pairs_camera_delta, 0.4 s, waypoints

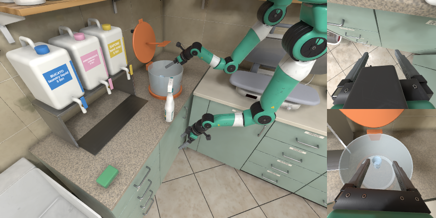R 48 -315 1108, -59 16 79, 63 -52 58, 68. L 111 199 951, -47 57 67, 23 -66 72, 80. Base. Camera 1618, 1 -74 -68

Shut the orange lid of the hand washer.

R: position x=+32 y=-93 z=-92 rotation rx=+12.4 ry=-13.1 rz=+9.6 grip=-3 | L: position x=+0 y=+0 z=+0 | base forward=+0 left=+0 turn_left=+0.0
